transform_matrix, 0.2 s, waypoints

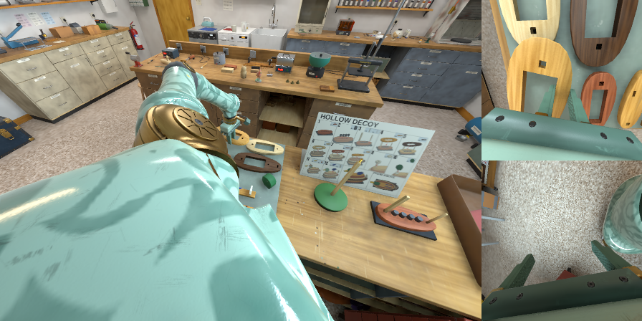R 16 -340 735, -37 -26 -89, 9 94 -31, 110. L 245 699 916, 0 0 -100, -78 -63 0, 25. Base. Head 69 48. Camera 61 74 1484, 24 62 -75, 93 -36 0
right matrix: -0.924 0.093 -0.371 0.016 0.199 0.945 -0.261 -0.340 0.327 -0.315 -0.891 0.735; gripper: 0.110
left matrix: 0.630 -0.777 0.002 0.245 -0.777 -0.630 0.002 0.699 0.000 -0.003 -1.000 0.916; gripper: 0.025
base: 0.000 0.000 0.000
head: 1.207 0.845

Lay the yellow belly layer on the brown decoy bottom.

right matrix: -0.926 0.095 -0.366 0.016 0.199 0.946 -0.257 -0.340 0.322 -0.311 -0.894 0.735
left matrix: 0.090 -0.996 -0.001 0.292 -0.996 -0.090 -0.004 0.641 0.004 0.001 -1.000 0.971; gripper: 0.001
head: 1.196 0.847
